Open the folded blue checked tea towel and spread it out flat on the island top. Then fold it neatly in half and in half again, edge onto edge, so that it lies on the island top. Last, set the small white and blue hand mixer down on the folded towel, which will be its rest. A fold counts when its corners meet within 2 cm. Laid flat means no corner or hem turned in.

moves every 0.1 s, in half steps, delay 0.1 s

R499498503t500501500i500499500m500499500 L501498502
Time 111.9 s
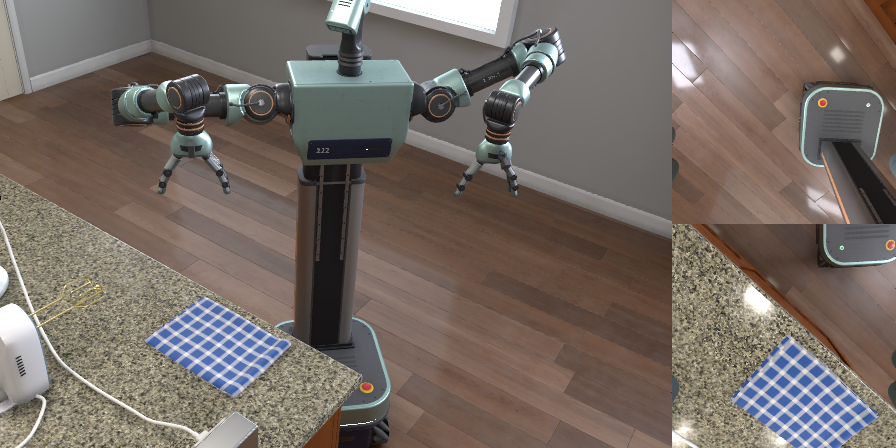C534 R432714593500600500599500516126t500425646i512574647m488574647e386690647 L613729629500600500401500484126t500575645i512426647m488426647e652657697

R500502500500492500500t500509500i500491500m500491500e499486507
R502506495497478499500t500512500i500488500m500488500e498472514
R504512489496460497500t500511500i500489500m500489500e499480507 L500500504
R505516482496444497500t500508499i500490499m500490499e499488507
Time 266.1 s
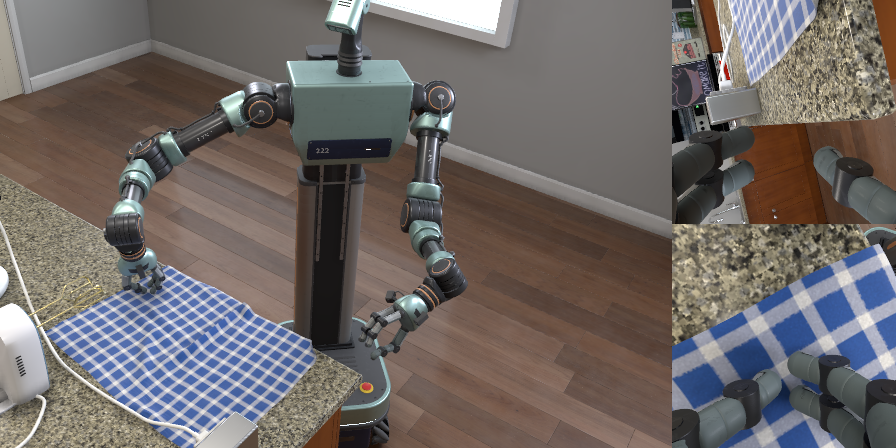C534 R400782582506596529590482541003t500490644i512511647m488511646e394727645 L537766521427540444541590511036t500527645i512474647m488474647e574754633

R476506501t500496502
R474506501t500494502
R474506501t500494503
R473506500t500493503m500498500
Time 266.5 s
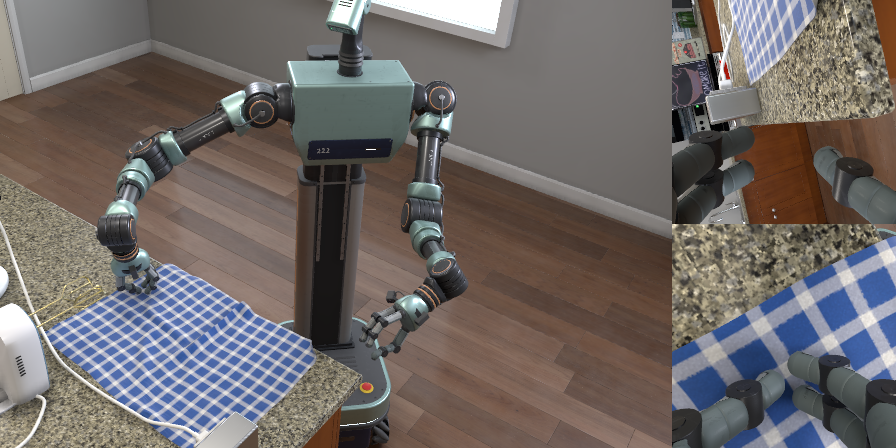C534 R396783582506595529589482541003t500492644i512511647m488513647e394726644 L538766521427540444541591511036t500527645i512474647m488474647e574754633

R473506500t500492503
R479506502t500491503m500497500
R487506504t500490504
R493508503
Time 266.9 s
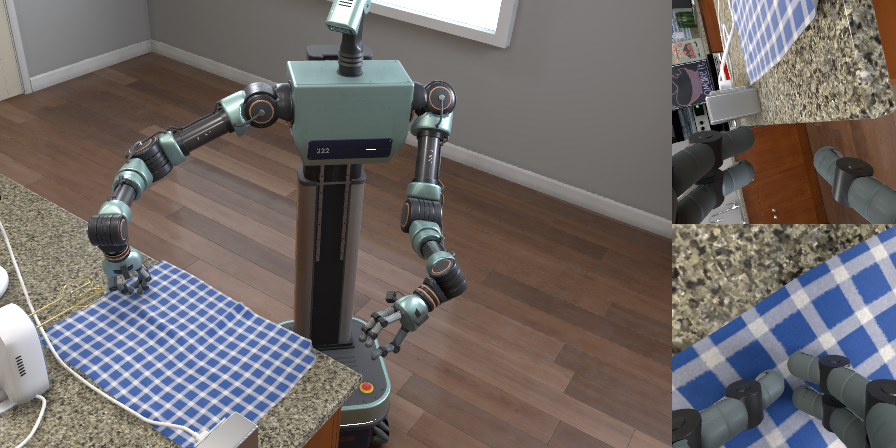C534 R392783581507595529589481541003t500491644i512511647m488512647e394726644 L537766521427540444541591511036t500527645i512474647m488474647e574754633

Rt500490504m500497500
Rt500489504
R494508505m500497499
R492508506t500488504
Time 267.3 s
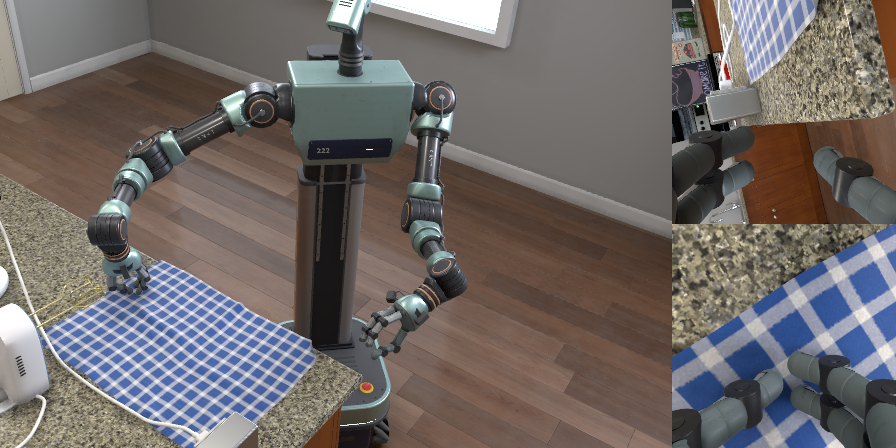C534 R392782581506595529589482541003t500491645i512511647m488511647e394726644 L538766521427540444541591511036t500527645i512474647m488474647e574754633

R489508510
R486508513t500487504
R488508512t500486504
hold
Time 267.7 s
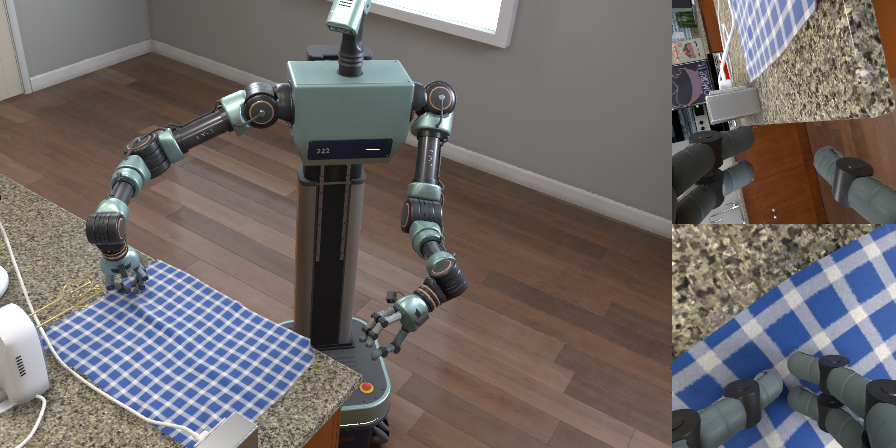C534 R390782582506596529589482541003t500490644i512511647m488509646e393724645 L538766521427540444541591511036t500527645i512474647m488474647e574754633

Rm500501500
Rt500486505
Rm500502500
R499492503
R499476503501504502500t500485505
R510464493499506503500t500490503
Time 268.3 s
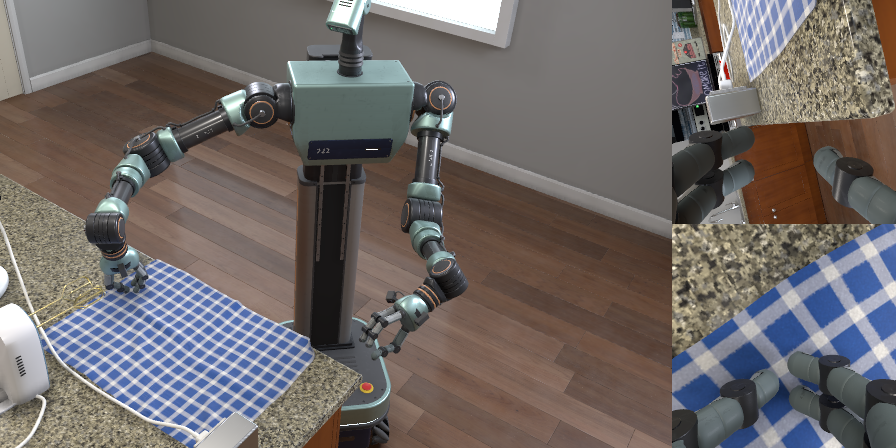C534 R390782582506595529589482541009t500485647i512511647m488511646e392723645 L537766521427540444541591511036t500527645i512474647m488474647e574754633

R536456478493508499500t500505499
R561458461487508495500t500511497
R575472452484506490500t500511497
R581484447482504486500
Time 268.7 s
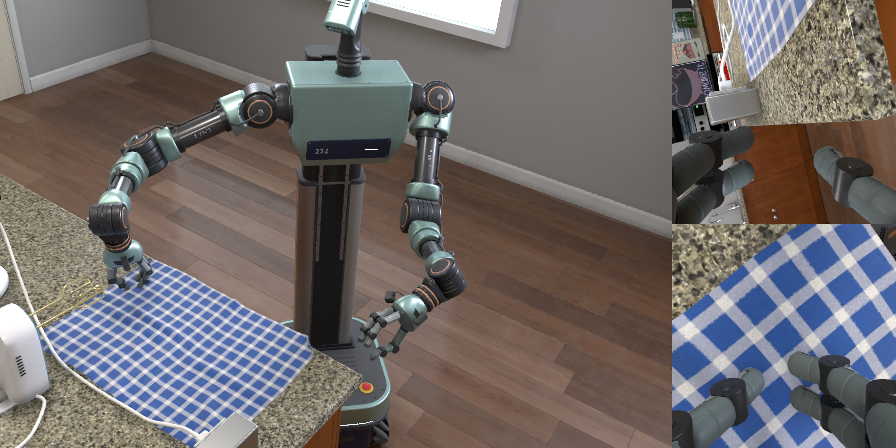C534 R396774577508597524591483537012t500481648i512511647m488511646e392722643 L537766521427540444541590511036t500527645i512474647m488474647e574754633

R582490445480504485500t500503499
R583492446480504485500
R585492445480504485500t500501499
R586492449481504485500
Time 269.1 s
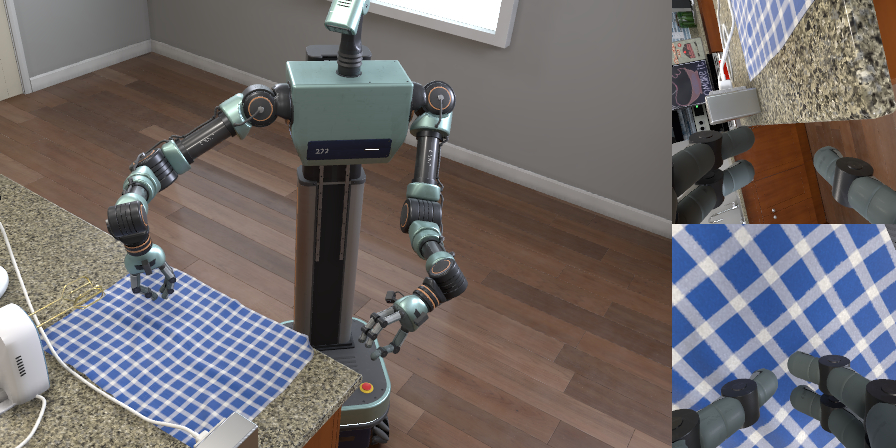C534 R414772565519598510591479537006t500487646i512511647m488511646e399731637 L537766521427540444541590511036t500527645i512474647m488474647e574754633

R587494451484506486500
R588496453485508487500
R590498456488508490500
R593498459489508492500
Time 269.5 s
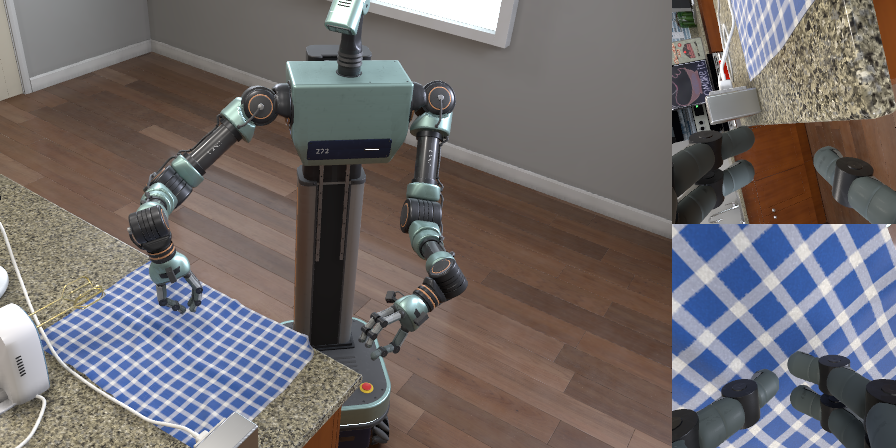C534 R433771553529596498590474536005t500488645i512511647m488511646e409740630 L537766521427540444541590511036t500527645i512474647m488474647e574754633

R598500464492508493500
R598502468495510494500
R598506472496510495500
R599508474495508498500
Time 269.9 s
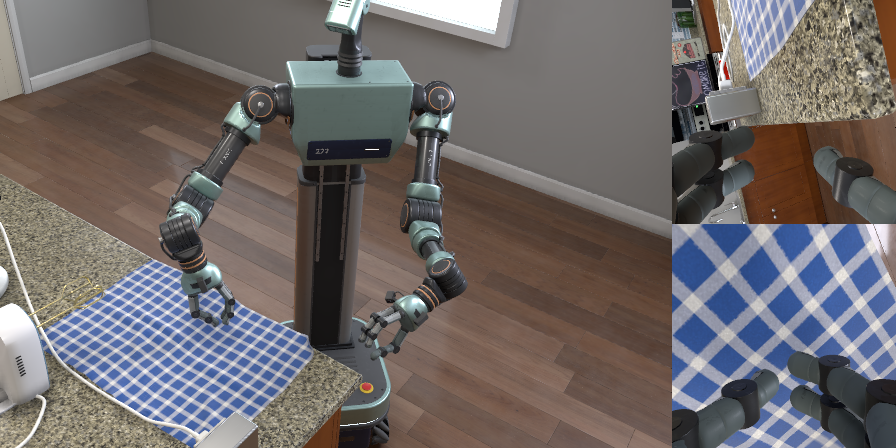C534 R453772544534594490590471531006t500488645i512511647m488511646e425749622 L537766521427540444541590511036t500527645i512474647m488474647e574754633

R600510478495508498500
R596510482496510497500
R590512488497510499500
R577514494498506501500
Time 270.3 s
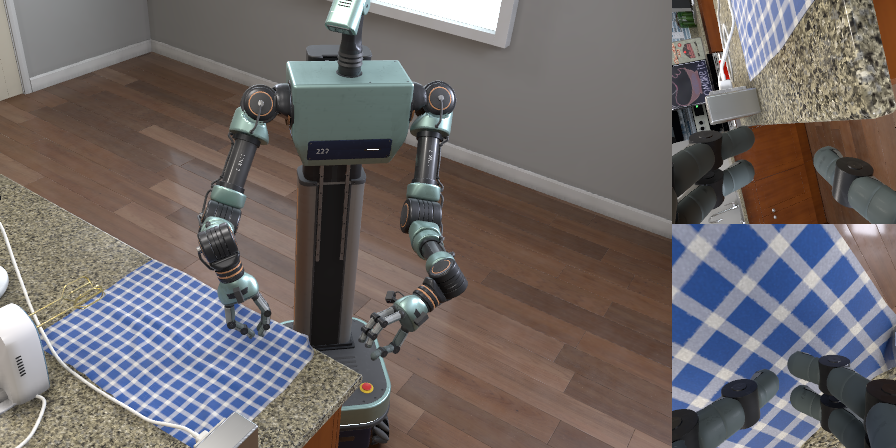C534 R474774538534593486592470526006t500488645i512511647m488511646e444755618 L537766521427540444541590511036t500527645i512474647m488474647e574754633

R559518502
R548520508
R543520510
R543516510
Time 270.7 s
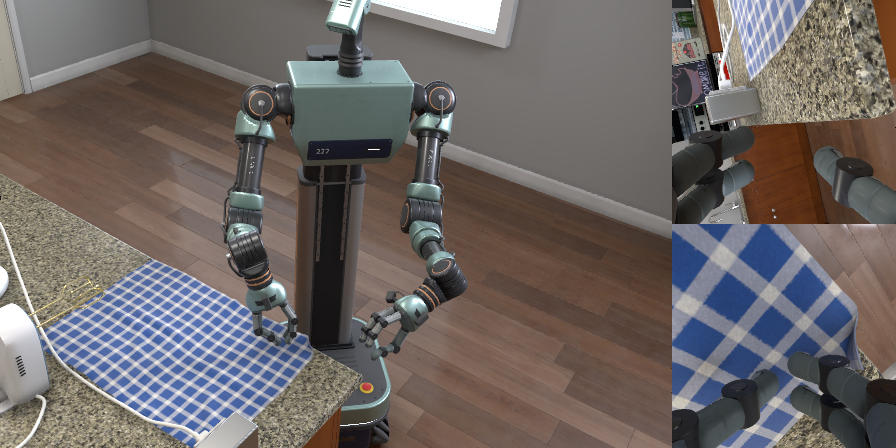C534 R488778538534593484593471524006t500488645i512511647m488511646e458758618 L537766521427540444541590511036t500527645i512474647m488474647e574754633

R547510510
R552504510
R550500511
R549498509
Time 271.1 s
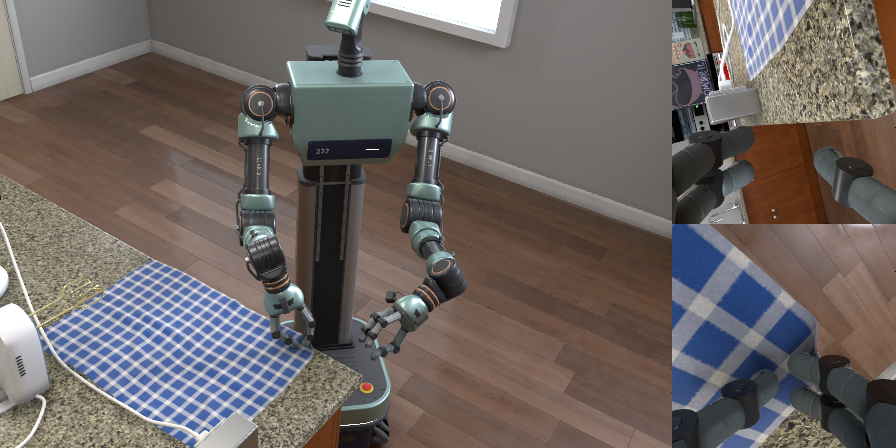C534 R498781540534593484593471524006t500488645i512511647m488511646e467760621 L537766521427540444541590511036t500527645i512474647m488474647e574754633

R549498509
R550498511
R550498511
R547494510
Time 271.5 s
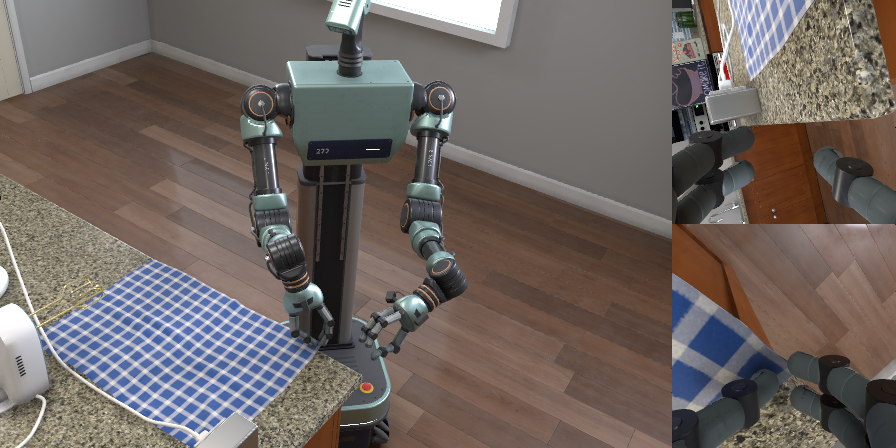C534 R509781541534593484593471524006t500488645i512511647m488511646e477760622 L537766521427540444541590511036t500527645i512474647m488474647e574754633

R544484508
R537474507
R527464505
R515464504
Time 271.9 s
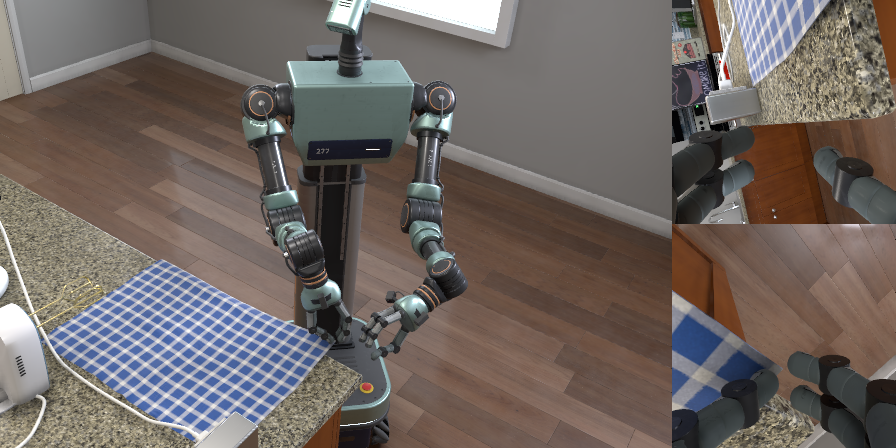C534 R518778543534593484593471524006t500488645i512511647m488511646e486758623 L537766521427540444541591511036t500527645i512474647m488474647e574754633

R506480504
hold
R499498503
hold
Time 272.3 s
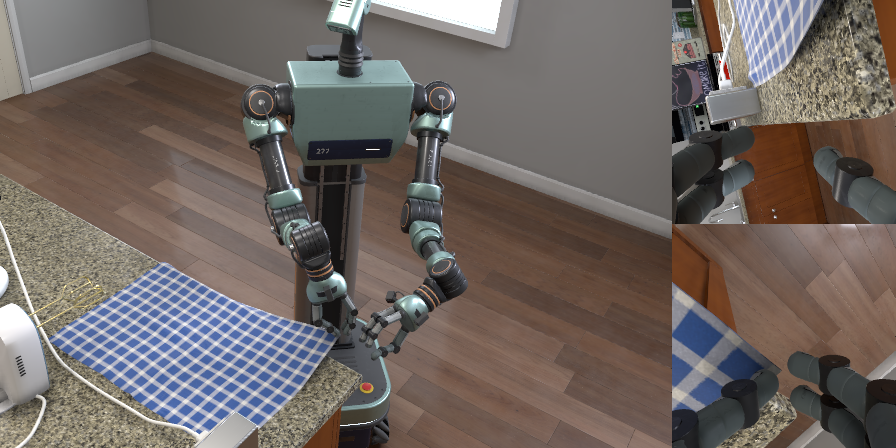C534 R520774543534593484593471524006t500488645i512511647m488511646e488756622 L537766521427540444541591511036t500527645i512474647m488474647e574754633

hold
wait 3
R482494491498504501500t500492500i500508500m500508500
R466490481497508504500t500484500i500517500m500516500
R451486473498510505500t500477500i500522500m500523500
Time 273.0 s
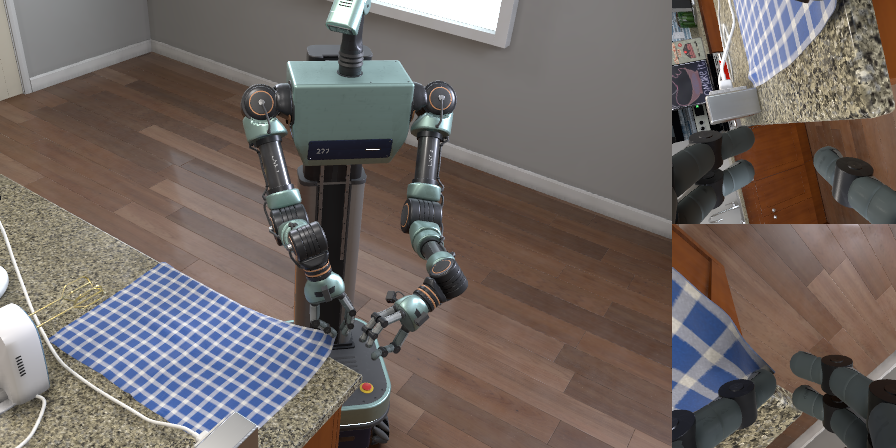C534 R518774541533593483593471522013t500484645i512514647m488515646e487756622 L538766521427540444541591511036t500527645i512474647m488474647e574754633

R441484471498512505500t500474500i500525500m500526500
R436484469496516506500t500473500i500528500m500528500
R432484471497516508500t500479500i500522500m500521500
R431486471497518508500m500513500
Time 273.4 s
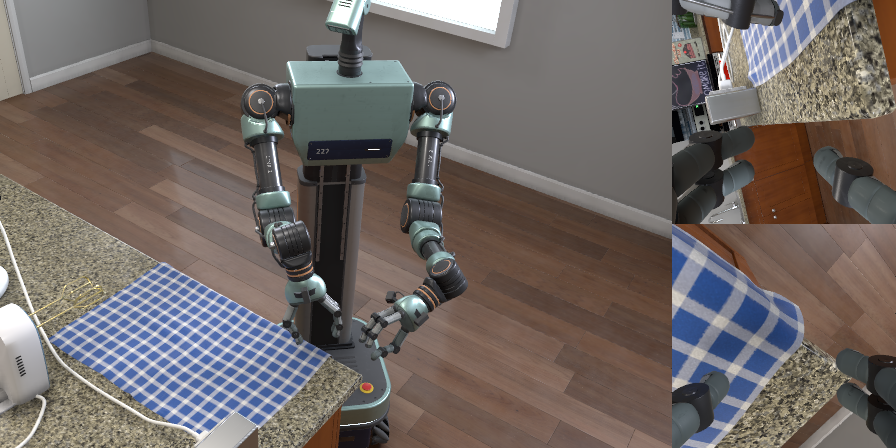C534 R505771534526594478596476513075t500453646i512544647m488545647e479755616 L537766521427540444541590511036t500527645i512474647m488474647e574754633

R431488471497520508500i500506499
R431490471499520507500
R429492472499520507500
R429494472499522507500
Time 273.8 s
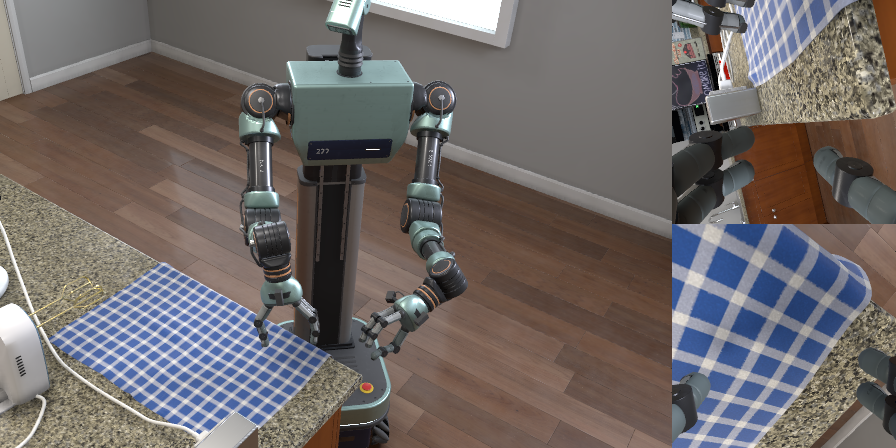C534 R490769528518595474598481499091t500445646i512554647m488554647e470753612 L537766521427540444541590511036t500527645i512474647m488474647e574754633

R430498474499522507500
R430498474499522507500
R429498477499522507500
R429500477499522507500
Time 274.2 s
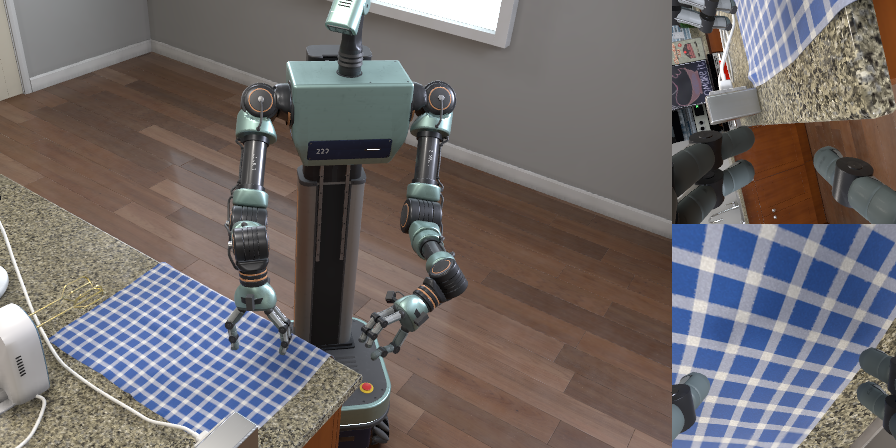C534 R474769521508596472598486483092t500445646i512554646m488554647e461750609 L537766521427540444541590511036t500527645i512474647m488474647e574754633

R429502477496522506500
R429504477496522506500
R430506479498520505500
R430506479498520505500
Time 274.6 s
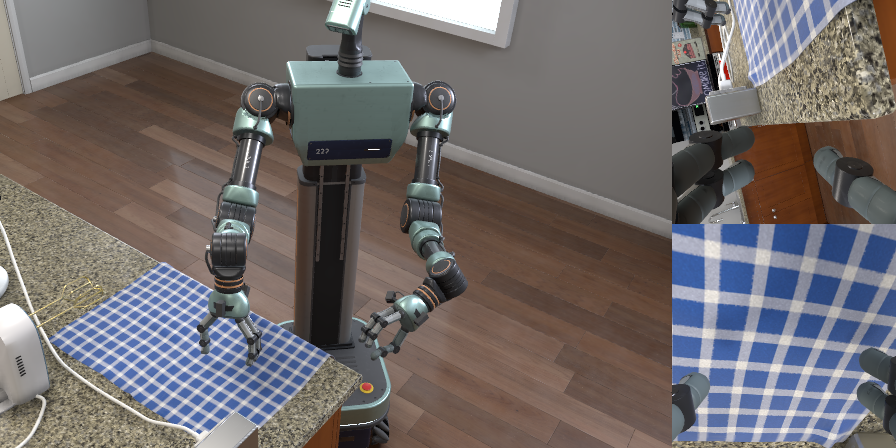C534 R458770516499595470594490467092t500445646i512554646m488554647e454746607 L537766521427540444541590511036t500527645i512474647m488474647e574754633

R430506479498520505500
R428508480498518505500
R429510481496518506500
R431510482496518506500
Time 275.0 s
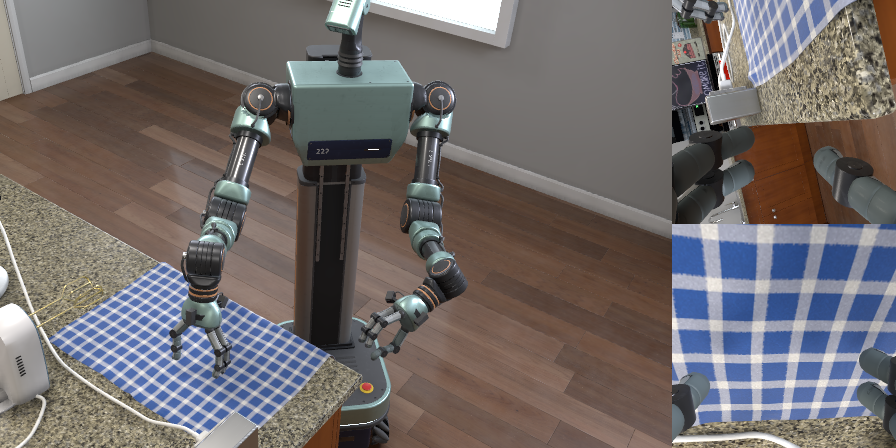C534 R442772511492595470589493455092t500445646i512554646m488554647e447742604 L537766521427540444541590511036t500527645i512474647m488474647e574754633

R437510484495516504500
R450506489497512504500
R463504493497508504500
R481502498
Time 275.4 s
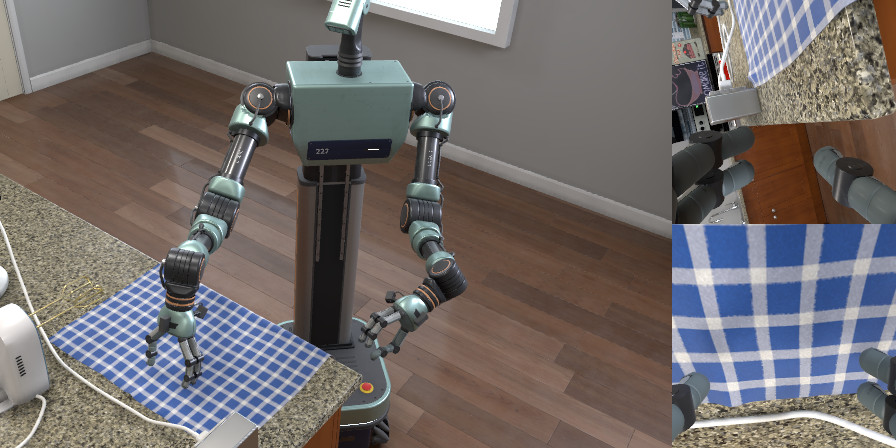C534 R429775507486594469584495445092t500445646i512554646m488554647e443738603 L537766521427540444541590511036t500527645i512474647m488474647e574754633

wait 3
R502496504
hold
R502496504
hold
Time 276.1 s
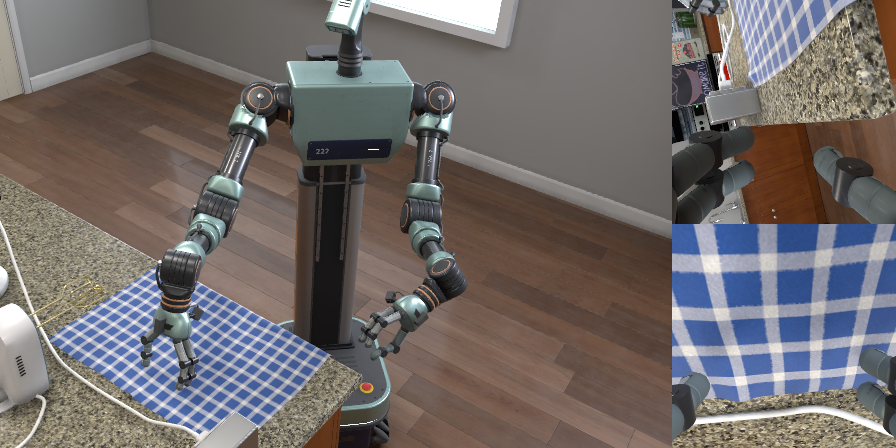C534 R427775507485594469583495445092t500445646i512554646m488554647e442738603 L537766521427540444541590511036t500527645i512474647m488474647e574754633

hold
R504508503
R503522501
R503524501
R503520501500502500500
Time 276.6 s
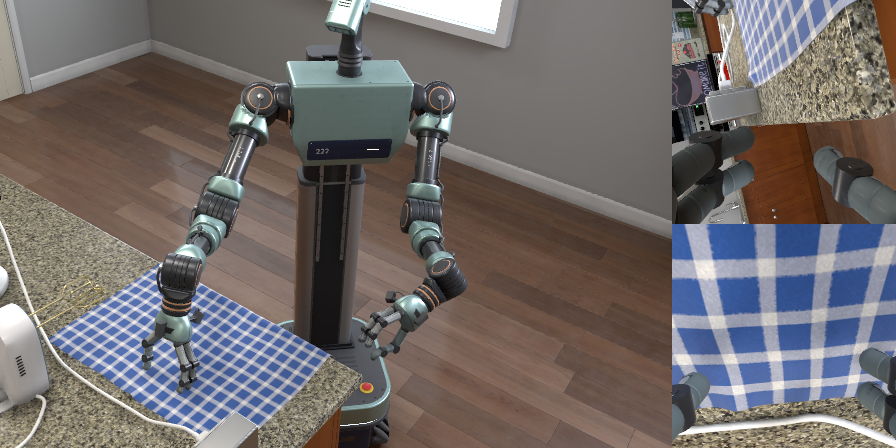C534 R428778506485594469583495445092t500445646i512554646m488554647e443738603 L537766521427540444541590511036t500527645i512474647m488474647e574754633

hold
R501500502500500500500
hold
hold
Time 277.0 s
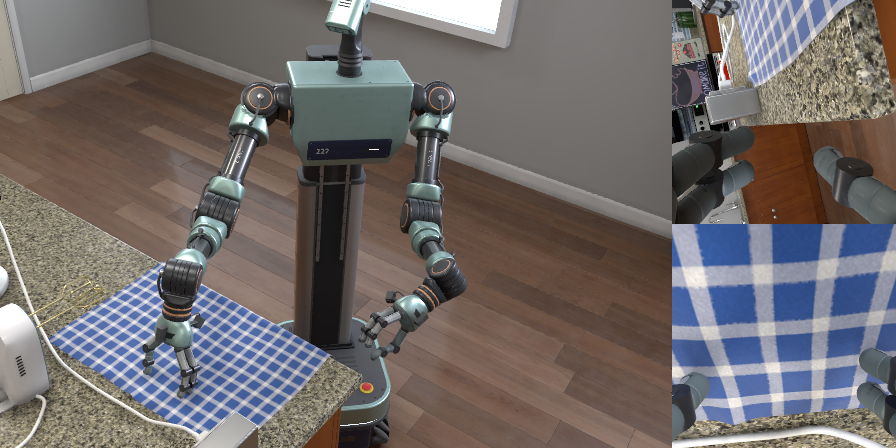C534 R428781506485594469583495444092t500445646i512554646m488554647e443739603 L537766521427540444541590511036t500527645i512474647m488474647e574754633

hold
R502502504
R502506504
R502508504
R502508504
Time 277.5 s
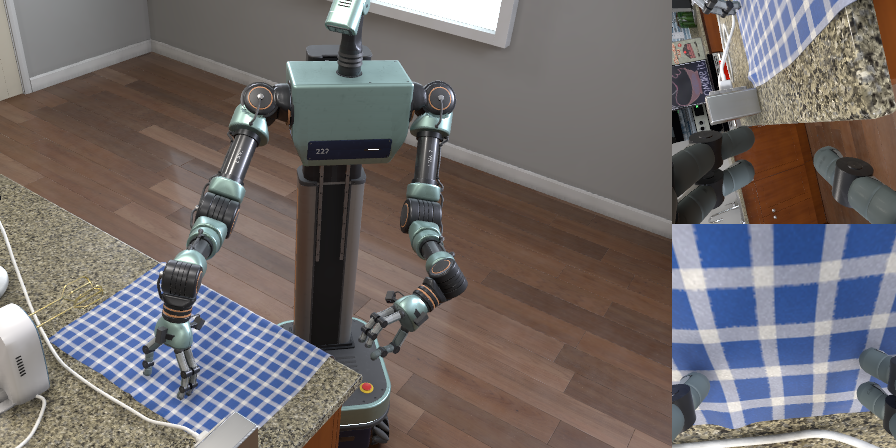C534 R428782506485594469583495444092t500445646i512554646m488554647e443739603 L537766521427540444541590511036t500527645i512474647m488474647e574754633

R502508504
R501512502
R501496502
hold
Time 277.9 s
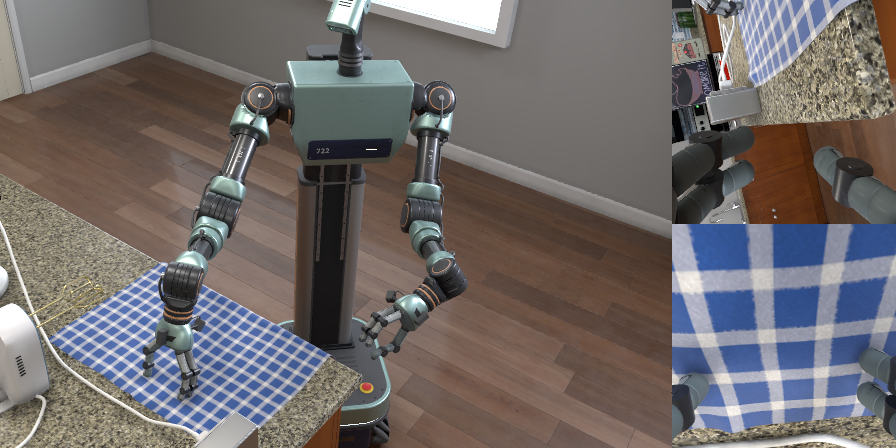C534 R428783506484594469583496444092t500444646i512554646m488554647e444739603 L537766522427540444541591511036t500527645i512474647m488474647e574754633

hold
hold
hold
hold
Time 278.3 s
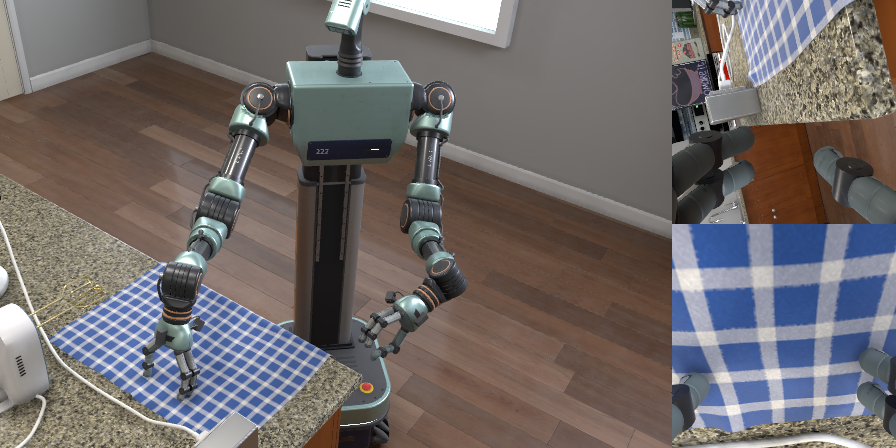C534 R428782506485594469583495444092t500444646i512554646m488554647e443739603 L537766521427540444541590511036t500527645i512474647m488474647e574754633

R502500504
R502508504
R502514504
R502516504t500501500
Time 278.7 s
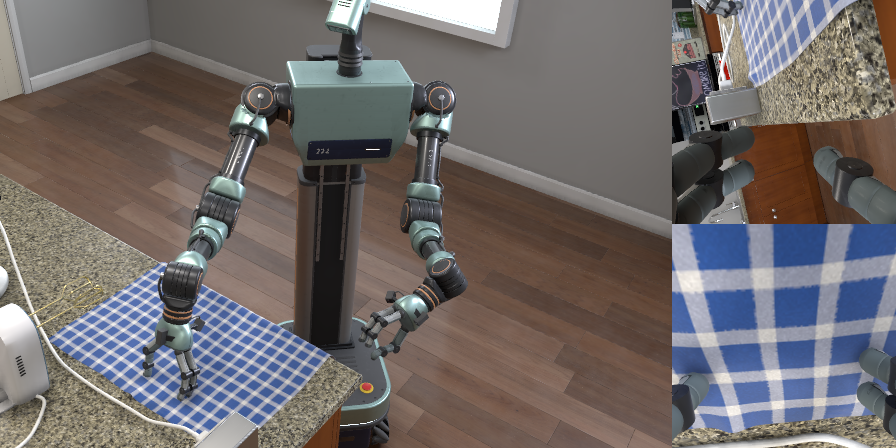C534 R428783506484594469583495444092t500444646i512554646m488554647e443739603 L537766521427540444541591511036t500527645i512474647m488474647e574754633

R499516503
R493516499
R488516495499502498500
R482516491
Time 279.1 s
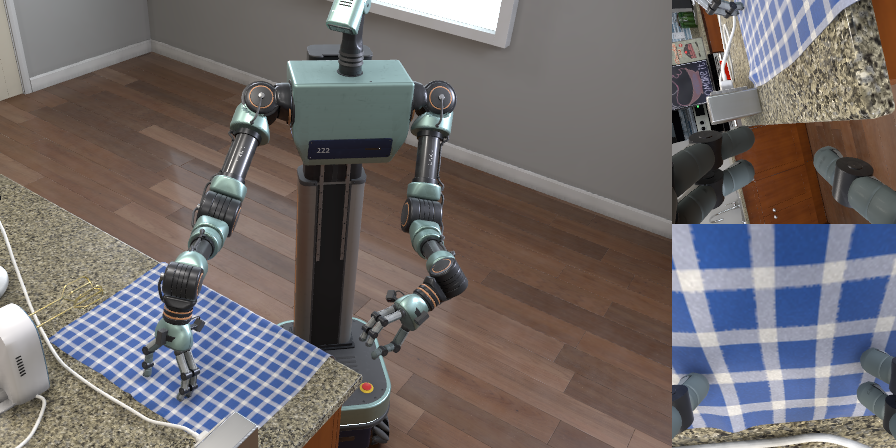C534 R427783506484594469583496444092t500445645i512555646m488554647e444738602 L538766522427540444541591511036t500527645i512474647m488474647e574754633

R480514490i500499501
R480514490497502499500
R480514492
R481514494i500497501
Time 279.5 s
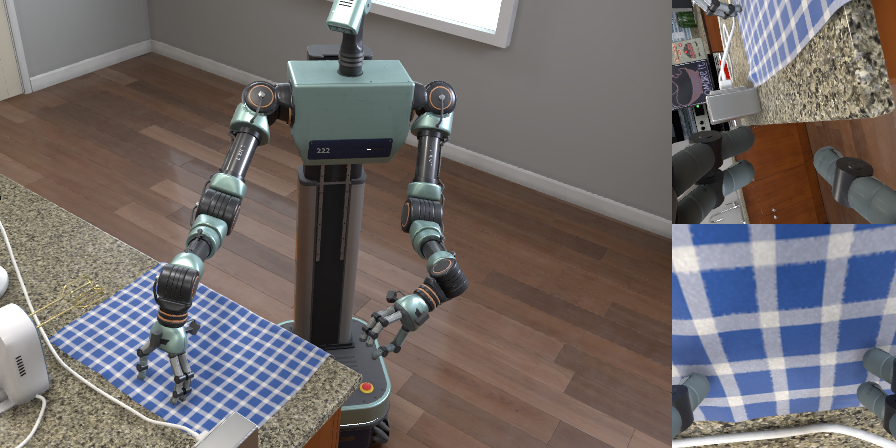C534 R424783504483593468582496442093t500445645i512556646m488554647e444736601 L538766521427540444541591511036t500527645i512474647m488474647e574754633

R481514494499500498500
Ri500496501
hold
Rt500500501i500495501
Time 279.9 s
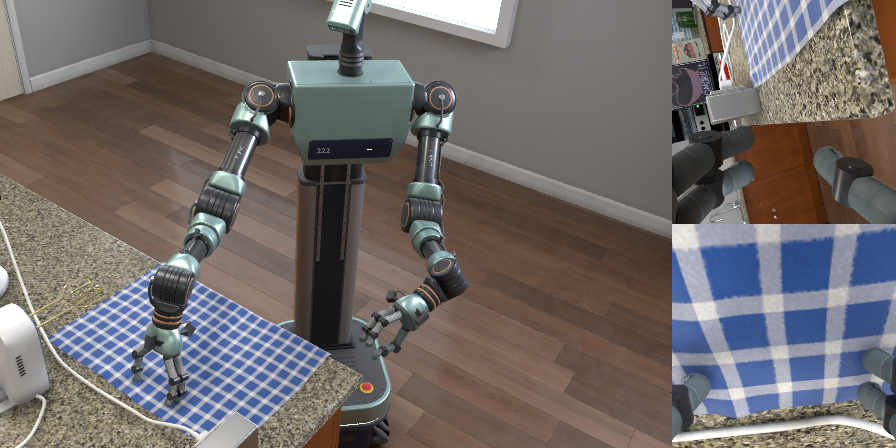C534 R422783502483593468581495442092t500445645i512556647m488554647e443733599 L538766521427540444541591511036t500527645i512474647m488474647e574754633

R495516503
R498500501500496500500
R496498502500486500500i500495500
R496494502500474500500
R500484509505468502500
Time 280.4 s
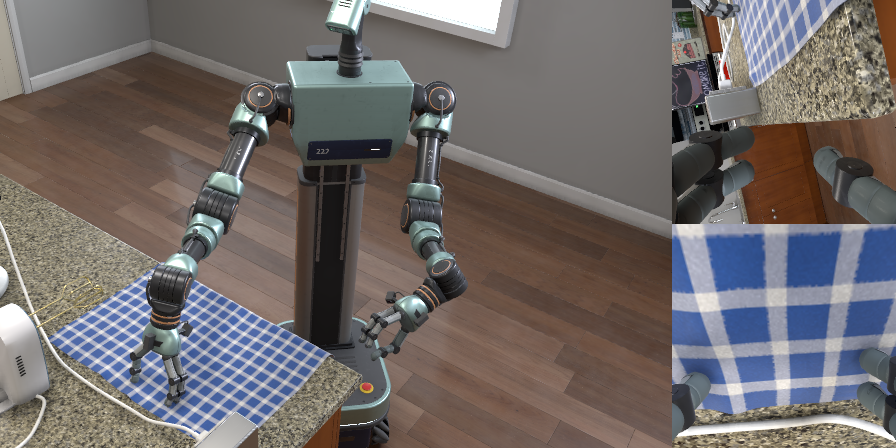C534 R422782502484593467585496447091t500445646i512554647m488554647e443733600 L537766521427540444541590511036t500527645i512474647m488474647e574754633

R505474515509464505500
R508474516507462505500i500501500
R509484514509462505500i500503500
R508492512509462505500 L501498502
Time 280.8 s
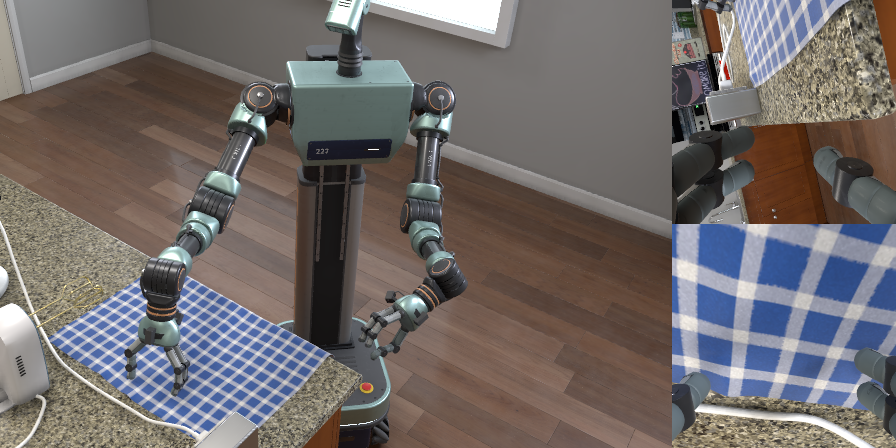C534 R422779504490595469596501472090t500445646i512551647m488554647e440733600 L537766521427540444541590511036t500527645i512474647m488474647e574754633

R509496514508462503500
R510498515506462504500
R510496515508464503500
R511496517507464501500
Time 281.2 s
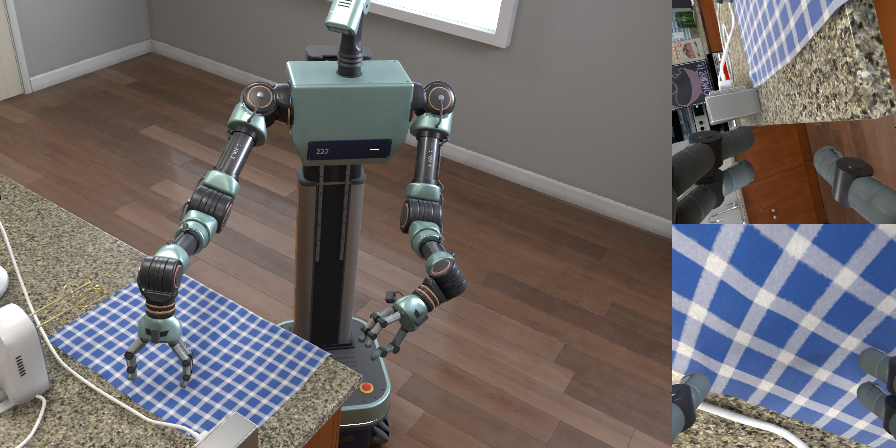C534 R424779506496596473600504501091t500445646i512554647m488554647e439733601 L537766521427540444541590511036t500527645i512474647m488474647e574754633

R511498519507462501500
R511500519509462500500
R512500521509464500500
R512500521508464498500
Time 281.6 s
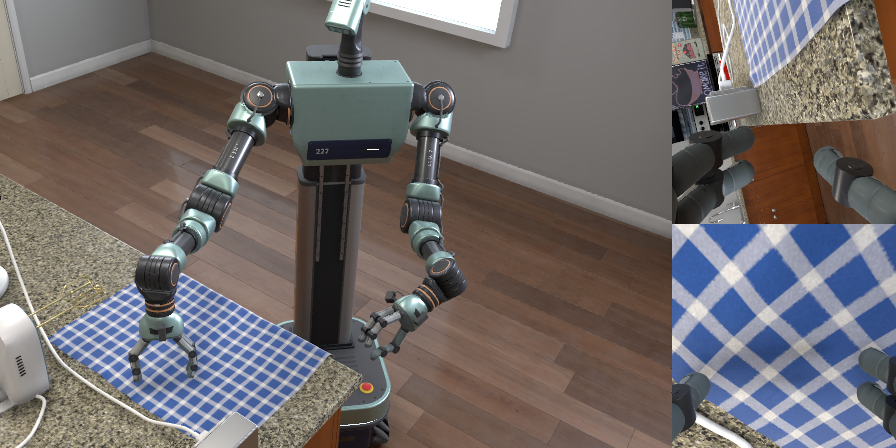C534 R426779510503598479596504529091t500445646i512554647m488554647e438732600 L537766521427540444541590511036t500527645i512474647m488474647e574754633

R515502522508462498500
R515500522508464498500
R516502523507466497500
R512502521505472497500
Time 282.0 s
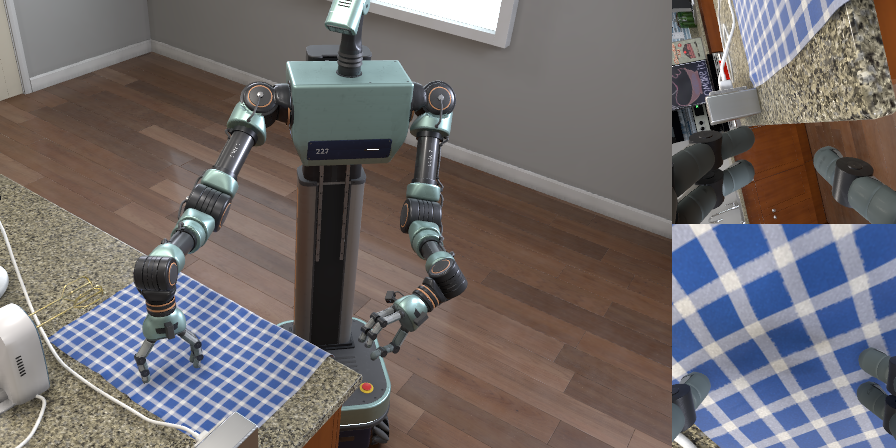C534 R429780514509599486584500554091t500445646i512554647m488554647e438732600 L537766521427540444541590511036t500527645i512474647m488474647e574754633

R510502515504480498500
R507500510504490498500
hold
hold
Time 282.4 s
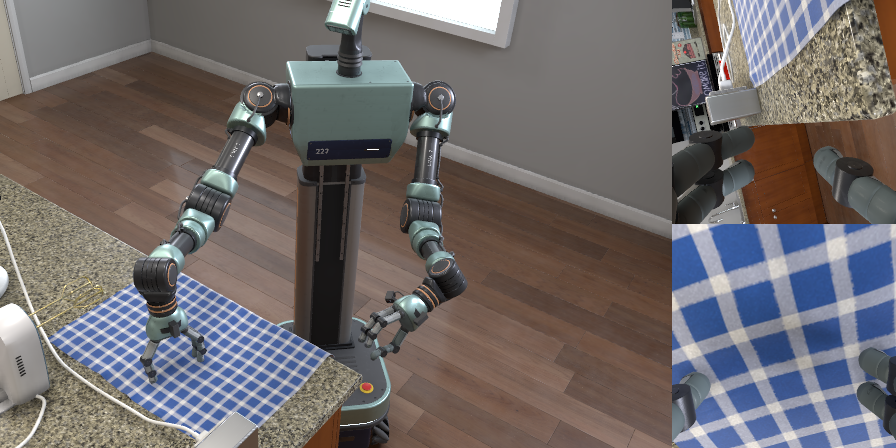C534 R431780516512599491577497564091t500445646i512554647m488554647e438732600 L537766521427540444541590511036t500527645i512474647m488474647e574754633

R503498501501502502500
R505500502
R505498502
hold
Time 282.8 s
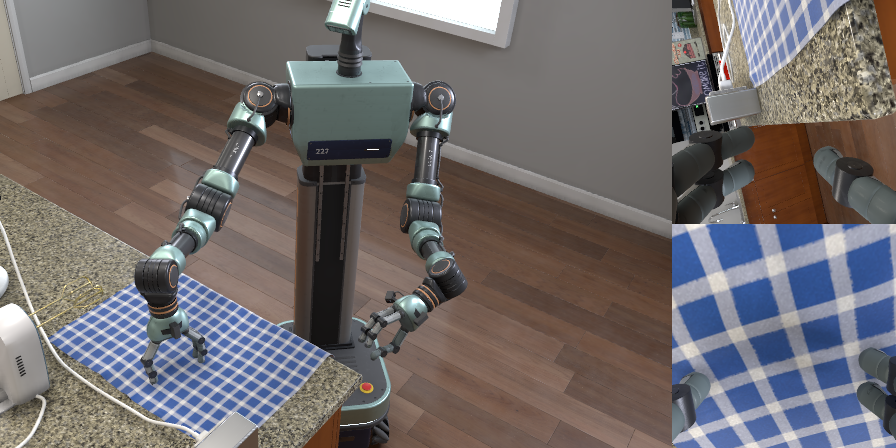C534 R431781516511599491577497563091t500445646i512554647m488554647e439731600 L537766521427540444541590511036t500527645i512474647m488474647e574754633

hold
L502498504
R502498504
R502502504499500503500
R502506504
R502508504
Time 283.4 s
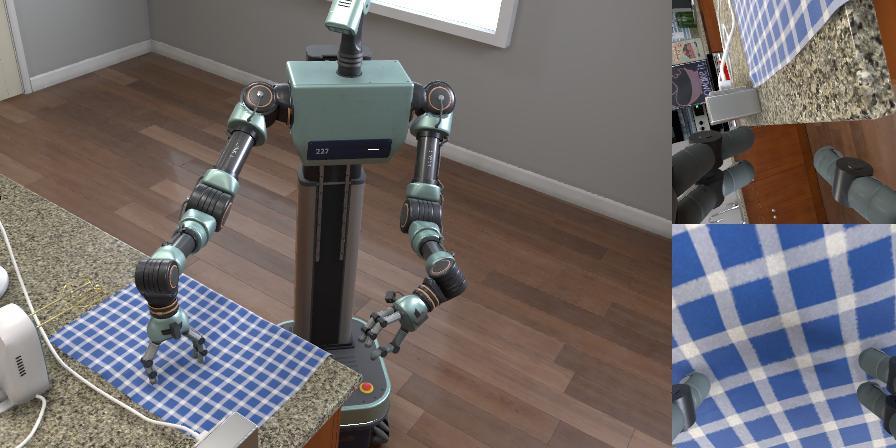C534 R431781516511599491577498563091t500445646i512554647m488554647e439731600 L537766521427540444541590511036t500527645i512474647m488474647e574754633

R501510506
R501510506
R502496504t500500499
hold
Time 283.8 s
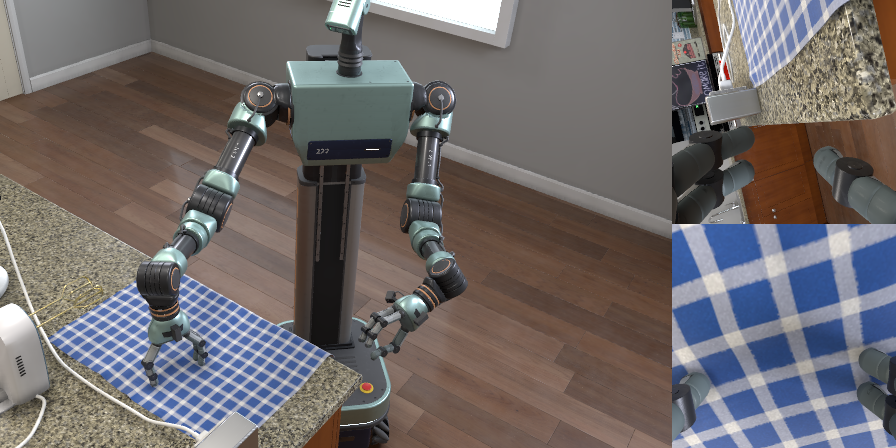C534 R431783516510599490577498563092t500445646i512554647m488554647e439732600 L537766521427540444541590511036t500527645i512474647m488474647e574754633

hold
hold
hold
hold
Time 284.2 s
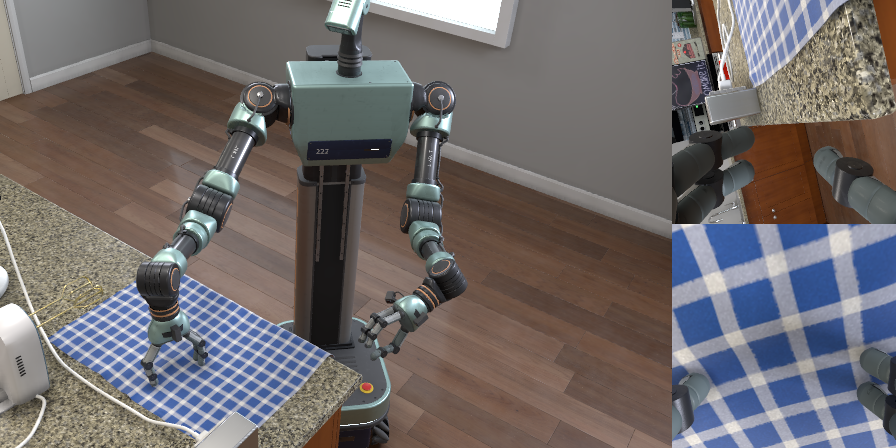C534 R431783516510599491577498563092t500445645i512554647m488554647e439732600 L537766521427540444541590511036t500527645i512474647m488474647e574754633

R500498504
R500504504
R502508504
R502510504
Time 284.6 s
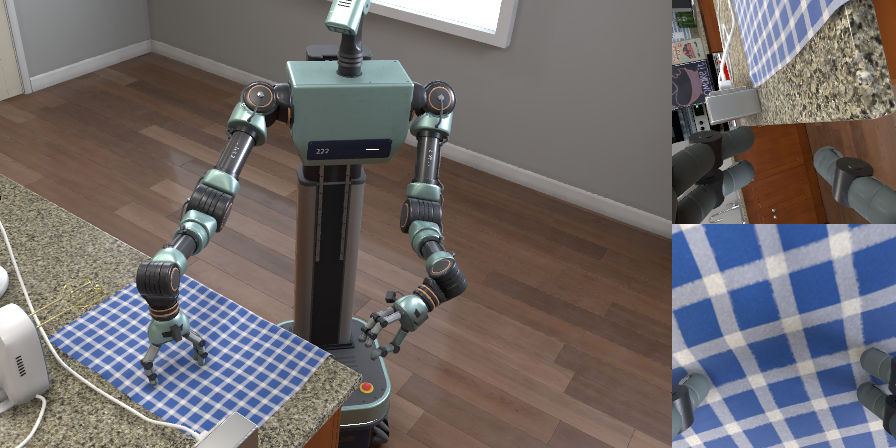C534 R431783516510599491578498563092t500445645i512554646m488554647e439732600 L537766521427540444541590511036t500527645i512474647m488474647e574754633

R501510502500500500500
R493508499
R486508494497500499500t500500501
R480508490496500497500
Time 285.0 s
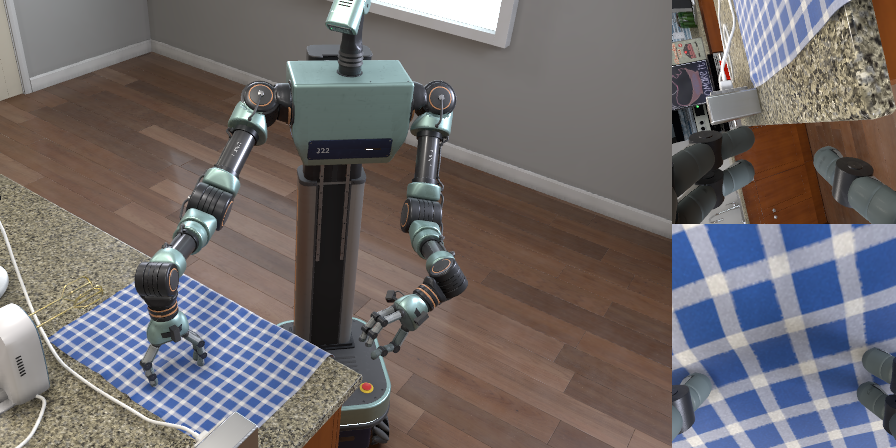C534 R431783516511599491577498563091t500447645i512556646m488554647e439731599 L537766522427540444541591511036t500527645i512474647m488474647e574754633

R477508489t500497501i500496501
R477510489498500496500
R480510490t500495500i500496501
R485510496501500497500t500494500i500495501
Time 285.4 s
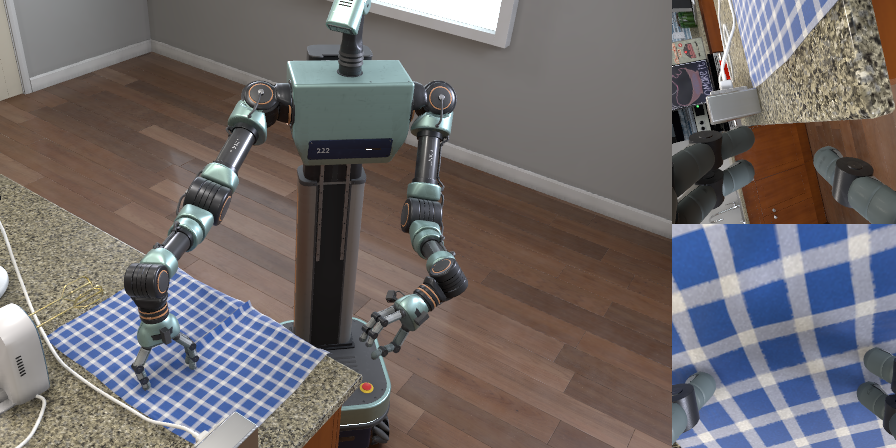C534 R426783512513598488577498563089t500449646i512556647m488554647e438726597 L538766522427540444541591511036t500527645i512474647m488474647e574754633

Rt500493500
Rt500493499i500495500
R498510505t500493499i500494500
Rt500494499
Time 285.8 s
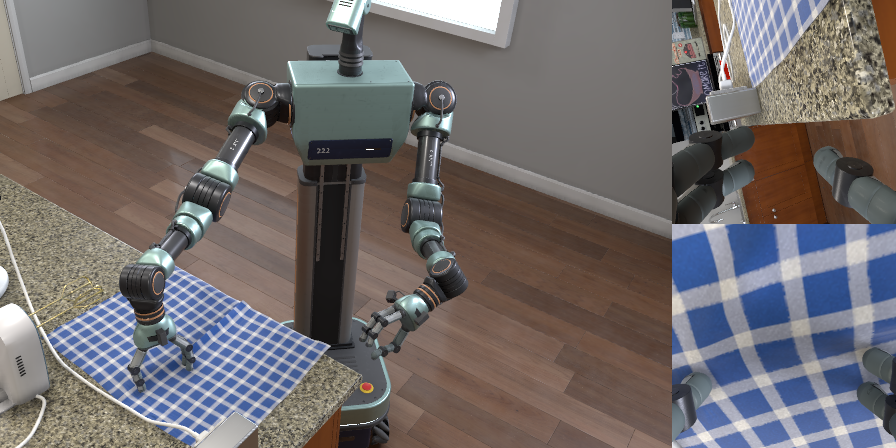C534 R425783512513598488577498563092t500445646i512556647m488554647e438722595 L538766521427540444541591511036t500527645i512474647m488474647e574754633

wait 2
Ri500494501
R501494502500498500500t500497500
R510474502502492504500
R529456504504484505500t500501500i500497500
R560450513507474505500t500503500i500502500
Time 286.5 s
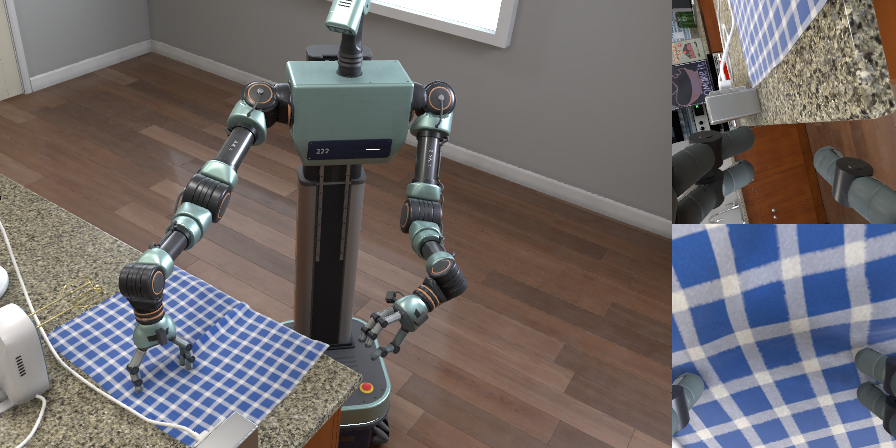C534 R426781511512599489576498565094t500441645i512550647m488554647e439722595 L537766521427540444541590511036t500527645i512474647m488474647e574754633

R585458519509470505500i500504500
R596474520511472504500t500503501
R602484517510472502500
R603490515506472504500t500501500
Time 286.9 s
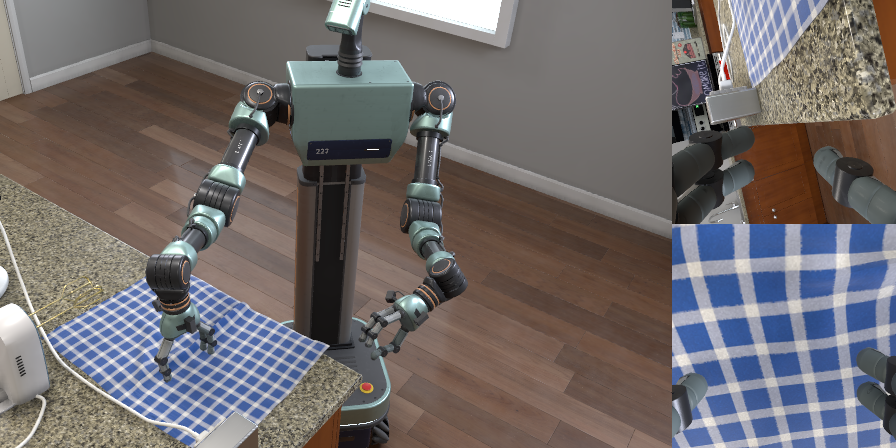C534 R441773514510599498562495579092t500444645i512553647m488554647e446724594 L537766521427540444541590511036t500527645i512474647m488474647e574754633

R602496517504472505500
R602502522503472505500
R599510525501472506500
R590518525499476507500
